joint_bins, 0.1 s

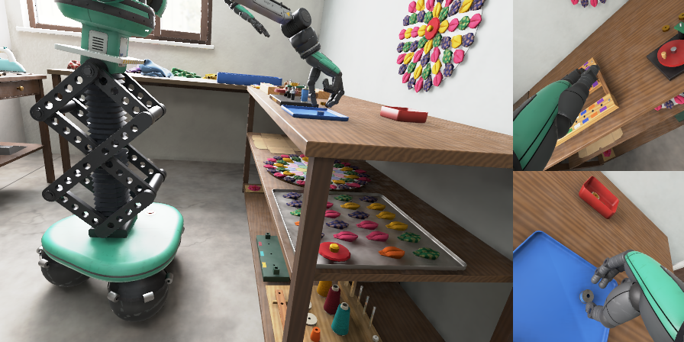R joints 86 48 -91 77 60 -49 43, 662 -272 844, 0 0 -100, 100 -3 0, 29, tips 14 25 124, 24 69 125, 6 70 125, -10 41 66, -21 39 60. L joints 18 126 -13 116 110 -40 21, 471 392 1053, -1 0 -100, -100 0 1, 29, tips 56 -104 74, 27 -143 97, 5 -153 102, -18 -145 97, -39 -121 88. Torso joints 232. Base. Camera 375 -1148 916, 12 94 -31, 99 -10 9

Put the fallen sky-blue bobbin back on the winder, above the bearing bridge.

127 128 128 128 127 129 129 78 128 128 128 128 128 128 128 128 128 128 128 128 128 128 128 128 128 128 128 128 128 128 79 128 128 128 128 128 128 128 128 128 128 128 128 128 128 128 128 128 128 128
